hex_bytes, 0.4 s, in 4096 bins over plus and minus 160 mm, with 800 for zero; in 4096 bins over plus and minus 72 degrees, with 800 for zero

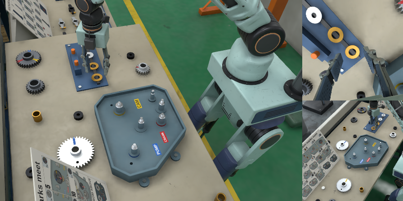R -150 765 811, 1 100 0, 99 -1 -14, 56. Base. Camera 828, 5 75 65, 100 -7 0

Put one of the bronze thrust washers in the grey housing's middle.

7D37E78E380080080098A800800800
